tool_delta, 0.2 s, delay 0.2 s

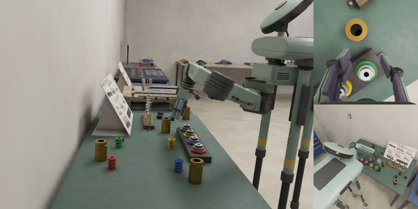R 136 375 1459, -20 97 13, 53 0 85, 60. Base. Camera 485, 1 22 98, 100 -5 0

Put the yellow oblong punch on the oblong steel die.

R600496488503508492481 B500500500
